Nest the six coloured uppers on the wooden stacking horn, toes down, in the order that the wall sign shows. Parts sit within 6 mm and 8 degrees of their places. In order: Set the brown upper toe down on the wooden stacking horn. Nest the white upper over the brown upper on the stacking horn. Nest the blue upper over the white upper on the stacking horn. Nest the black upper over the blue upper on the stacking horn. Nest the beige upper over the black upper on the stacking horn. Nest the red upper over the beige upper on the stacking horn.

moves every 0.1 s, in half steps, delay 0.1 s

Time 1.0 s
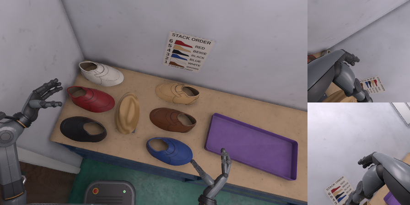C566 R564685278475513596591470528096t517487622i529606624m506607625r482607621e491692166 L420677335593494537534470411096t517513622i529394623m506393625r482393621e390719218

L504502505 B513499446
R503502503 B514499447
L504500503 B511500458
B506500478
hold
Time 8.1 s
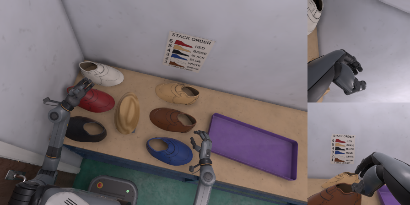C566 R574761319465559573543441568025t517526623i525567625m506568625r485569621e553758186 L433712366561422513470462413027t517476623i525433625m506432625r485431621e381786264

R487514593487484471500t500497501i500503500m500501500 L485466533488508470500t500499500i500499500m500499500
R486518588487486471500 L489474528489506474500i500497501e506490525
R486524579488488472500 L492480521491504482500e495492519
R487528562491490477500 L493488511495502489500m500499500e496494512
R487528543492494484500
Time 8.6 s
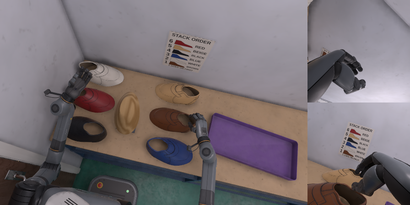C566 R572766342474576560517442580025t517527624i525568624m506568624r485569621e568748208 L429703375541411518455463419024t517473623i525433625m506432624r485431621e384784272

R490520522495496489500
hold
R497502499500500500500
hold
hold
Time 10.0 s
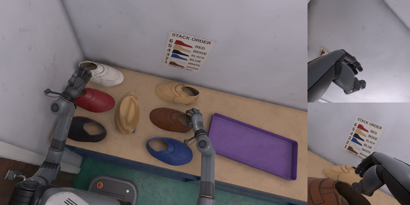C566 R570770349479580556509444583025t517526624i525568624m506568624r485569621e570747215 L428702376539410519454463419025t517474623i525432625m506432624r485431621e384784273

R488542526500502500500t500505500i500496500m500495500r500495500 L503488505494506483500e511500507
R488550533r500495500 L504484507492508479500e505498509
R487544529t500504500i500496500m500495500r500494500 L503482508491510475500e515496509
R490530522t500504500i500496500m500495500r500494500 L501480509489512471500e530498510
R495516510t500504500i500496500m500495500r501494500 L502480511488514470500e537498510
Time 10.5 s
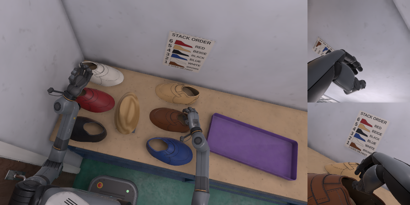C566 R567780355479580556510444583016t517531624i525564624m506563625r486563621e567754222 L428699377524406522443468424025t517474623i525432625m506432624r485431621e388783275

Rt500504500i500496500m500495500r501494500 L503482512487514468500e536496508
Rt500504500i500496500m500495500r501494500 L504484514487514468500
Rt500504500i500496500m500495500r501494500 L504486514487514471500
Rt500504500i500496500m500495500 L502486515487514471500
Rt499505500i500495500m500500499 L501488516487514471500
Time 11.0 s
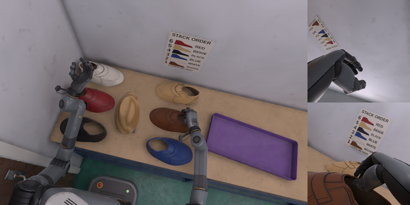C566 R567782357479580556510444582004t517537624i524558625m506556625r487554621e566755223 L428694381500405532426478436025t517474623i525432625m506432624r485431621e397782277

Rt499500500i500495500 L502492518487516471500
R500498500t500502499i500498500m500498499r500498499 L503494520485516472500
R500482500t502513495i500494497m500493498r500497499 L502496522485516472500
R500460500t503525489i499488494m500491497r500496498 L502496522485516472500
R500430500t505533484i499484492m500490496r500495498e526452496 L501498521487514475500
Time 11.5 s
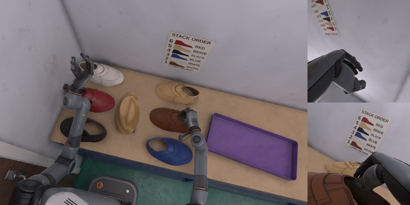C566 R566781357479580556510444583000t517538624i524554625m506554624r487551621e566754223 L428692387481413545414492450025t517474623i525432625m506432624r485431621e404780280

R499412498 L499500517487512480500
R499420498r500497499 L498500513489510483500
R499442498 L499500510493508488500
R500470500m500491495 L500500507496504493500
hold
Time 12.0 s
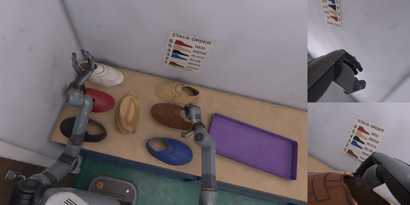C566 R566763356479580556510444582000t517540623i524554624m506553625r487550621e573740222 L428692392472422557408504460025t517474623i525432625m506432624r485431621e407779282

hold
hold
hold
hold
L498500497
L496498498
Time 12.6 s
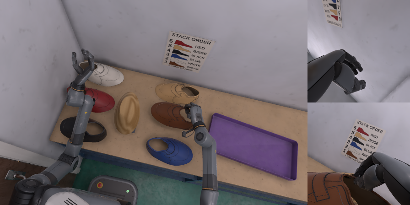C566 R567762357479580556510444582000t517540623i524554624m506553624r487549621e573740222 L428692392471423557408504460025t517474623i525432625m506432624r485431621e407779282

hold
hold
hold
R499488498499494498500 L496502505497502495500
R496474498500488496500 L493502511492506491500
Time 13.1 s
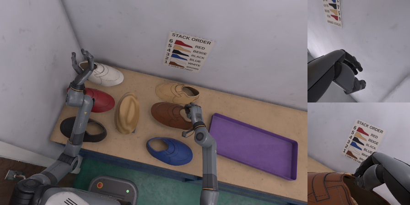C566 R567762357479580556510444582000t517540623i524554624m506553624r487549621e573740222 L428692392471423557408504460025t517474623i525432625m506432624r485431621e407779282

R490460492500480493500 L488504522486510485500
R482450485499472491500 L483508529481512481500
R471442480499466491500 L482512535478512476500
R463440478499464491500 L483516537474512474500
R455442473501462490500 L485520537474514474500
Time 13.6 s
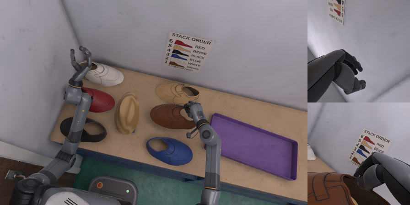C566 R563751354474582551489445583000t517540623i524554624m506553624r487549621e573739224 L424695399466436569407513467025t517474623i525432625m506432624r485431621e404777286

R452444471501462490500e502490515 L486524539476514473500
R443446469501462490500e502490518 L486526539476512473500
R439446470502462492500 L488528538475510471500
R433448468502462492500 L489532535475510471500
R429448469504462491500 L493534535476510473500
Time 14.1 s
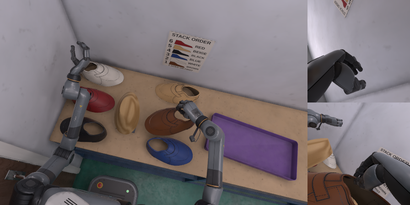C566 R549737346465584542456446572000t517540623i524554624m506553624r487549621e574735228 L421702410462464585409530473025t517474623i525432625m506432624r485431621e402774290

R426450471505462492500 L493538535476510473500
R421452471505464492500 L492538533475508471500
R418456473506464491500 L494540532475508471500
R416456474509464492500t506531485m500490495r500498499 L497544530475508471500
R413458476509462492500e491496550 L497546530475506471500
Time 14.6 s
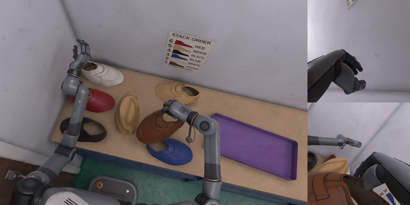C566 R528724338460586533430448550000t517540623i524554624m506553624r487549621e574732235 L419713419465494593417547472025t517474623i525432625m506432624r485431621e404771293

R409460479509464492500e486500558 L499546529475504471500
R405464483509464492500 L498548527475504471500
R406470488511464491500 L499550524475504471500e506490510
R405474491514466492500 L500552523475502471500e495492510
R404480496515466491500 L499552522475502471500e487490513
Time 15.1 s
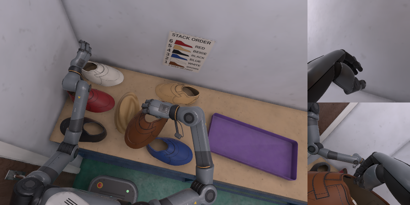C566 R504714333457586527414452518000t517540623i524554624m506553624r487549620e570730250 L420727427472525593430561462025t517474623i525432625m506432624r485431621e408768295

R405490502515468491500 L500552519475502471500e486492511
R408500507517468489500 L502554518475500471500e483492511
R415516515519468488500 L502556515473498472500e483492511
R425534523519470488500t505530485m500490494r500499500 L501556513473498472500e481492512
R444558527519474488500 L502556511475496471500e480494510
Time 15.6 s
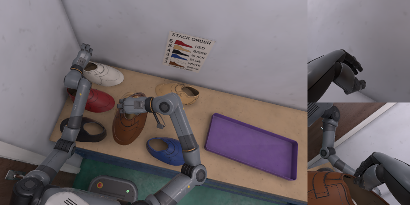C566 R479713334458586527409461484000t517540623i524554624m506553624r487549620e560729269 L420743432482552583447566447025t517474623i525432625m506432624r485431621e404766298

R464578529517478489500 L501558509475496471500e480492510
R484590527512486493500 L501558506473494472500e480492510
R498588520507494496500 L502556503473492475500e480492510
R505576516505500497500 L501554502475492475500e484492508
R505562511t504523489i499487494m500492496 L499548498479492478500e487494506
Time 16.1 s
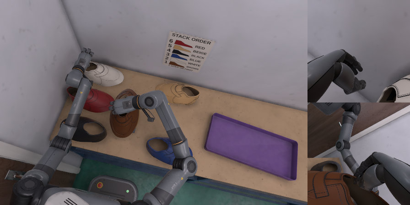C566 R470731341460586531411471465000t517540623i524554624m506553624r487549621e553736274 L421758434494572569466563431025t517474623i525432625m506432624r485431621e399764301

R503546508502500499500t501508497i500496498m500497499 L498538497482494483500
R501532506t500499500i500501500m500501500r500501500 L496526498486496490500
R500516504502500499500t500499500i500501500r500502500 L500512500494498494500
Rt500499500i500502500m500502500r500503500
R501496497t500499500i500502500m500503500r500503500
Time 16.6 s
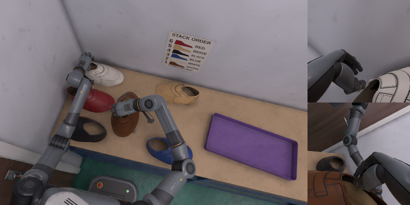C566 R471745344461586533411473464001t517538624i524556624m506554624r487549621e553740272 L421769433503583556480555419025t517474623i525432625m506432624r485431621e398763302

R504492495t500495500i501505500m500506500r499508500
R507484493t500492499i501506500m500508500
R511476491r499508500
R514468489t499496500r499507501
R517464485
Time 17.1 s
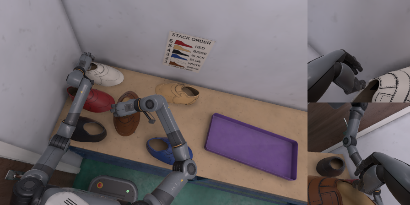C566 R472743343461586533411473464013t517532623i525562624m506561624r486557620e554739272 L421769433503583556479555419025t517474623i525432625m506432624r485431621e398763302

R515466486
R512474488
R506486494r500501500
hold
hold
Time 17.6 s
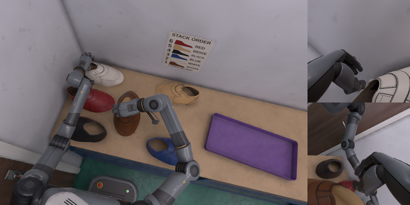C566 R475735340461586533411473464017t517529624i525563624m506563624r486563621e556736271 L421769433503583556479555419025t517474623i525432625m506432624r485431621e398763302

R511486498499502503500t500497500i500504500m500504500r500503500 L501514506
R526476496499508503500t500496500i500505500m500505500r500505500 L504532514500498500500t500498500i500504499m500502500r500503500e503490508
R552478501497516507500 L506546522t500496500i499506499m500505500r500505500e508484514
R575488508493524511500 L505552527497498499500i499505500r500505500
R595500517491530512500 L504546526t500497500i500504500m500505500r500505500
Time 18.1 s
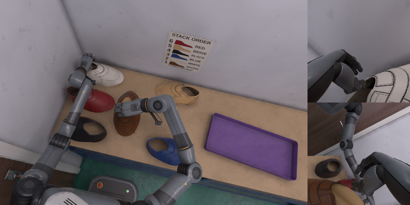C566 R481731340461585534409470470025t516526624i525567624m506568624r486568621e559735267 L421775436502583556480555419021t517472623i525435624m506434624r486434621e399761303

R605508522491534512500 L502528518t500497500i500504500m500505500r500505500
R606516524490534514500 L500514507i500505500m500505500r500505500
R605520525490534514500 Lt500497500m500505500r500505500
R601522527491534512500e514512461 L497500499t500497500i500499500m500505500r500505500
R601524527490536511500e511512465 L497502499t500497500m500499500r500505500
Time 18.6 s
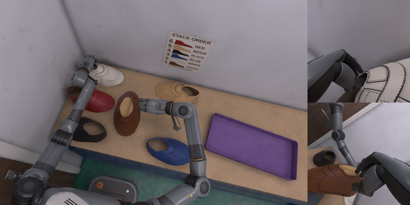C566 R508734345461584539409458501026t517526624i525568624m506568624r485569621e567737253 L422782440502584555481554418011t517468623i525441625m506441625r486441621e402756307

R596526525490532511500 Lt500497500i500498500m500498500r501506500
R588524521492530510500 Lt500496500r500500499
R568518515494522506500 Lr500500499
R546510509497512502500 L502500499t499496500r500499499
R524504504498504501500 L502490499t499496500
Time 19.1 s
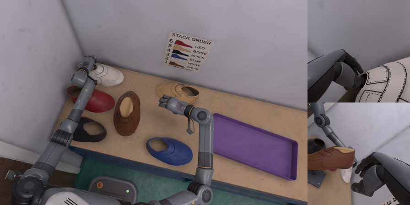C566 R532740352465583542418450529026t517526624i525568624m506568624r485569621e569739246 L422782440502584555480554418007t517463623i525440625m506440625r487444621e402756307

L503476501
L504454500t501496498i500503499m500502499
L506436499t502484494i499510497m500505498r500502499
L505428497t504473487i499515494m500509496r500504499
L505432497t504472485i499515493m500509496r500504498
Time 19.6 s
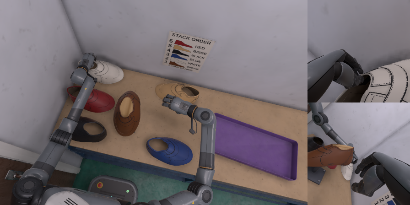C566 R536740352465583542419450530026t517526624i525568624m506568624r485569621e569739246 L423774440502584555481554418002t517460623i524442624m506442624r487443621e402756307

L506444499t504473486i499515493r500504499
L504462500t504475487i499516493
L502482499
L500494500
L500498500r500504499
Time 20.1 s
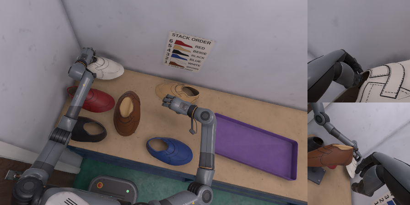C566 R536740352465583542419450530026t517526624i525568624m506568624r485569621e569739246 L424762439502584555481554418000t517457622i524442624m506443624r487445620e401754308

hold
hold
hold
hold
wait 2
L501484497498504501500
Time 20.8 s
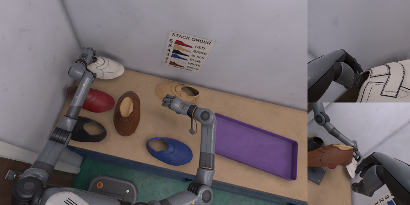C566 R536740352465583542419450530026t517526624i525568624m506568624r485569621e569739246 L424761440502584555481554418000t517457622i524442624m506443624r487446621e401753308

L500466493495508503500
R501498497 L500440481490516504500
L501424464489526505500t503476488i499517493r500504498
L505412447487532506500
L508412434484534505500
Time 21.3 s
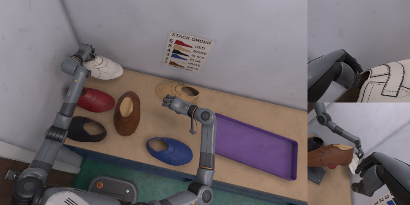C566 R536740352465583542419450530026t517526624i525568624m506568624r485569621e569739246 L425748434507587549467548419000t517457622i524442624m506443623r487447620e397751310

L513414426486536504500
R500500500 L514420423489538502500
L516424420491538501500r500502499
L519426417492538498500
L523430415493538497500
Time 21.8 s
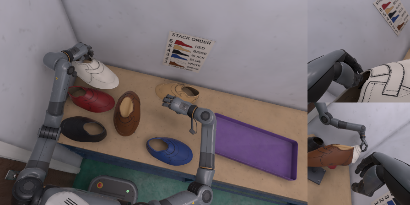C566 R536740352465583542419450530026t517526624i525568624m506568624r485569621e569739246 L429727414518591537440540431000t517457622i524442624m506444623r487447620e390747312

L526436416495540496500
L531442417498540497500
L534446418501540494500
L537452419503538493500
L539458419506538494500
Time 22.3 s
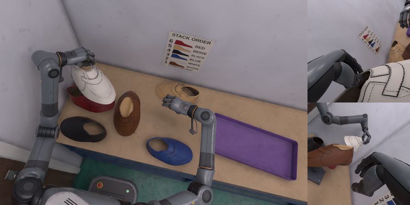C566 R536740352465583542419450530026t517526624i525568624m506568624r485569621e569739246 L437712391532591528420542456000t517457622i524442624m506444623r487446620e389745313

L545464421510538494500
L548472421512536493500
L550478425512536493500
L551482426515534493500
L554490427517534494500
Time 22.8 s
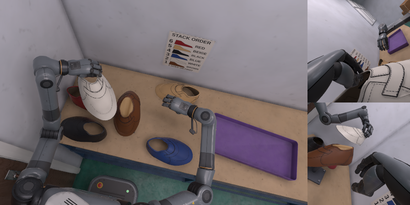C566 R536740352465583542419450530026t517526624i525568624m506568624r485569621e569739246 L450703370546585525413549490000t517457622i524442624m506444623r487446620e393747312

L556496428518534496500e532522487
L558502431521532496500
L559508433524530497500
L559516435524530497500e497522488
L558520438525530499500e491520489
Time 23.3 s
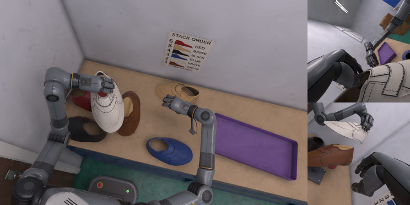C566 R536740352465583542419450530026t517526624i525568624m506568624r485569621e569739246 L465703351556578527417550526000t517457622i524442624m506444623r487446620e400753309

L556530442524528501500
L555536445526526500500e498522485
L556546449529526501500e483522484
L549556458527526502500e487522482
L540570473525522503500e494528478
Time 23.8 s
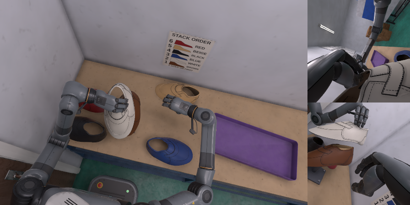C566 R536740352465583542419450530026t517526624i525568624m506568624r485569621e569739246 L481713337563571531428539557000t517457622i524442624m506444623r487446620e398759305

L530582488525520503500e493534474
L519588507518512503500t502476489i499518492e488538470
L509588518508504502500e486536466
L504576518
L502562515502500499500t502482492i499514495m500505498r500501500
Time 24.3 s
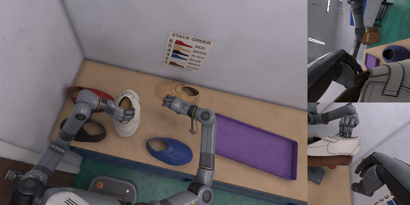C566 R536740352465583542419450530026t517526624i525568624m506568624r485569621e569739246 L487735337566567535435528570000t517457622i524442624m506444623r487446620e395768297

L500546512t500494497i500505498m500502499
L500534507503500501500t500501500i500499500m500499500r500499500
L500516504t500501500i500499500
Lt500501500i500498500m500498500r500497500
L497498499t500501500i500498500m500497500r500497500
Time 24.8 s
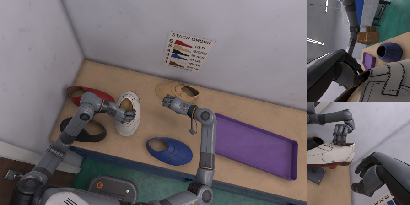C566 R536740352465583542419450530026t517526624i525568624m506568624r485569621e569739246 L487744339566566536435527571002t517460623i525441624m506442624r487445620e393772293

L495494496t500507500i500495500m500495500r499493500
L489488493t500509500r499493500
L482482490t500510500i500498500
L474476485t500505501m500499501r500497501
L472472485m500499501
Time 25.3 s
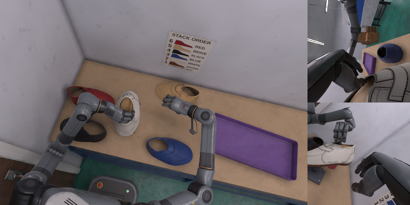C566 R536740352465583542419450530026t517526624i525568624m506568624r485569621e569739246 L485742338566566536435527571016t517469623i525436624m506437624r486437620e392772293

L474474485
L481480488
L490488495
hold
hold
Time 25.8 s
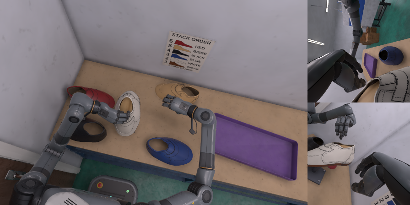C566 R536740352465583542419450530026t517526624i525568624m506568624r485569621e569739246 L479736335566566536435527571017t517470624i525437624m506437625r486436621e390771293

hold
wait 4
L502496499496496500500t500504500i500495500m500495500r500495500
L502492499490492504500
L502490496484488508500
L506488494480484510500
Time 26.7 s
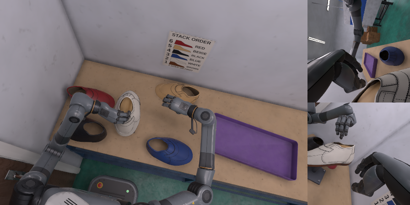C566 R536740352465583542419450530026t517526624i525568624m506568624r485569621e569739246 L480736335564568535432528568023t517473624i525433624m506433625r486433621e390771294

L514486492477480509500
L518488491476476510500e521490511
L521490489474476511500
L525492487476474510500
L528496488477474512500
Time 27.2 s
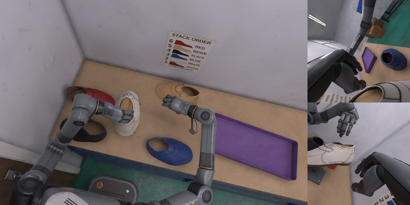C566 R536740352465583542419450530026t517526624i525568624m506568624r485569621e569739246 L483733332551581530418534547026t517474624i525432624m506432625r485432621e394768297

L529496487479472511500
L531498486480472510500
L531502486480470510500
L533504484479470508500e515486512
L533506482481468507500e506480517
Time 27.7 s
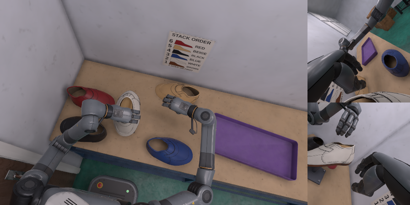C566 R536740352465583542419450530026t517526624i525568624m506568624r485569621e569739246 L490733329534591524407531518026t517474624i525432624m506432625r485431621e400764300

L533508482484468508500e511482514
L533510482485468507500e523488507
L535512481486468504500e519486507
L535514481488466503500e508480514
L532518480489464502500e505476516
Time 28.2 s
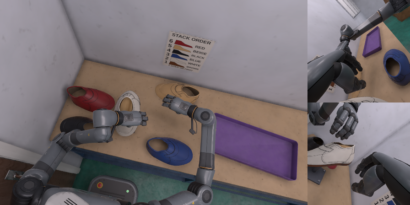C566 R536740352465583542419450530026t517526624i525568624m506568624r485569621e569739246 L499736324522596517404525485026t517474624i525432624m506432625r485431621e404760304

L532520480489464502500e511478514
L534524479490464499500e519488505
L536526478492466495500e520492502
L536530478494466494500e515488505
L533534482493464493500e516484507
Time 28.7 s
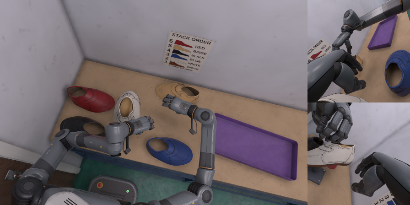C566 R536740352465583542419450530026t517526624i525568624m506568624r485569621e569739246 L507741319517598515413521455026t517474624i525432624m506432625r485431621e408755306

L532534483494464490500e515488505
L532538483494466487500e515490502
L532542483498468485500e514492500
L531546486498466482500e514494500
L530548488497468480500e517498497
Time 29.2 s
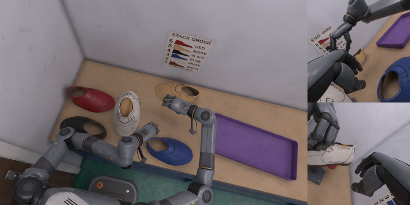C566 R536740352465583542419450530026t517526624i525568624m506568624r485569621e569739246 L516750314520597515435525429026t517474624i525432624m506432625r485431621e412752307

L531552493499470479500e517514485
L528554497498474478500e516526476
L525552499499478479500e511530477
L518544503499484484500
L513532506500490488500
